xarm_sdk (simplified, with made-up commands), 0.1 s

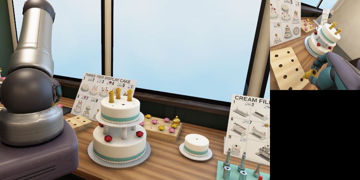R 237 497 1005, 0 1 -100, 65 -76 0, 17, tips 15 31 124, 24 63 125, 6 63 125, -10 40 59, -21 40 54. Base. Camera -14 -501 1343, 59 76 -28, 80 -60 4
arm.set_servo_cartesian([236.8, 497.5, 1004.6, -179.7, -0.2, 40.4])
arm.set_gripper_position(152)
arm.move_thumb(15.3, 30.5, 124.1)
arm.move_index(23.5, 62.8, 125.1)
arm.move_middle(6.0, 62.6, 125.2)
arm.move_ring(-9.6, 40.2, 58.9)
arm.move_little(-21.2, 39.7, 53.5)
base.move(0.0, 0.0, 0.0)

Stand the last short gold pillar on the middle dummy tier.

arm.set_servo_cartesian([261.8, 455.6, 1052.2, -180.0, 0.0, 46.0])
arm.set_gripper_position(16)
arm.move_thumb(16.4, 43.5, 120.0)
arm.move_index(22.5, 56.8, 123.1)
arm.move_middle(6.0, 56.2, 122.3)
arm.move_ring(-9.6, 41.2, 57.4)
arm.move_little(-21.0, 40.2, 52.3)
base.move(-0.1, 0.1, 0.0)
